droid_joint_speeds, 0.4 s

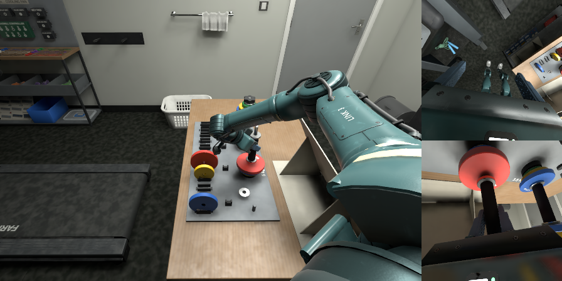R joints 86 49 -123 73 -122 84 -47, 483 -533 157, -8 -74 -67, 99 -10 -1, 28. L joints 126 23 -115 63 123 -97 34, 547 180 496, 0 0 -100, 0 -100 0, 110. Torso joints 499. Base. Head -36 39. Camera 99 -51 659, 63 -46 -63, -59 -81 0

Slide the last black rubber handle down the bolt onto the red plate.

[-0.05, -0.03, 0.00, -0.05, 0.00, -0.04, 0.01, 1.00, 0.00, 0.00, 0.00, -0.01, 0.00, 0.00, 0.00, 0.00, 0.000, 0.000, 0.000, 0.000, 0.00, 0.00]
